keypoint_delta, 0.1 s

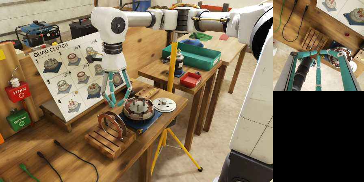R -79 433 584, -2 100 -2, 62 3 79, 11, tips 0 -13 199, 10 6 200, -10 6 199. Base. Camera 591, 0 54 84, 100 0 0

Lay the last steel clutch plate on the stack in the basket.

R493514494509500506503498500t500500500i499499499m501500500 B500500500
